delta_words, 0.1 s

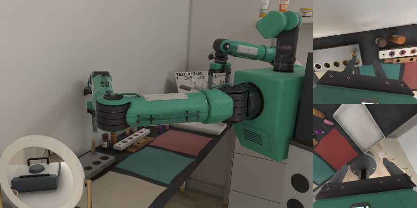R 336 301 1519, 0 100 0, 83 0 56, 110. L -222 433 1192, -1 100 0, 71 0 70, 51. Base. Camera 567, 1 26 97, 100 -3 0

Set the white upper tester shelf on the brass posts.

R right 0 tipaway 0 L right 14 down 2 away 18 cw 9
